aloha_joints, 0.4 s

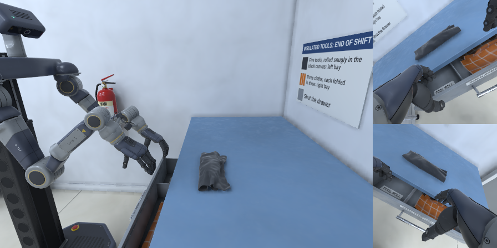R joints -3 31 -1 96 6 -93 10, 547 -133 908, -7 17 -98, 100 0 -7, 95, tips 15 -8 124, 21 101 125, 4 102 125, -13 102 122, -28 101 104. L joints 20 36 -53 90 10 -77 40, 558 66 853, 2 -9 -100, -100 0 -2, 65, tips 15 -9 124, 21 -90 126, 4 -87 125, -12 -87 122, -27 -88 109. Torso joints 567. Base. Camera 813 -781 1282, -11 95 -30, 99 10 -4
[0.343, 0.624, -0.932, 1.568, 0.170, -1.348, 0.691, 0.67, 0.015, -0.009, 0.124, 0.021, -0.090, 0.126, 0.004, -0.087, 0.125, -0.012, -0.087, 0.122, -0.027, -0.088, 0.109, -0.055, 0.547, -0.022, 1.671, 0.107, -1.623, 0.176, 0.99, 0.015, -0.008, 0.124, 0.021, 0.101, 0.125, 0.004, 0.102, 0.125, -0.013, 0.102, 0.122, -0.028, 0.101, 0.104, 0.567, 0.000, 0.000, 0.000]

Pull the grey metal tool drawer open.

[0.354, 0.585, -0.957, 1.543, 0.102, -1.280, 0.691, 0.54, 0.015, -0.014, 0.124, 0.021, -0.080, 0.125, 0.004, -0.079, 0.125, -0.012, -0.080, 0.122, -0.027, -0.081, 0.109, -0.040, 0.546, -0.015, 1.672, 0.115, -1.626, 0.158, 0.99, 0.015, -0.009, 0.124, 0.021, 0.101, 0.126, 0.004, 0.102, 0.125, -0.013, 0.102, 0.122, -0.028, 0.100, 0.105, 0.567, 0.000, 0.000, 0.000]
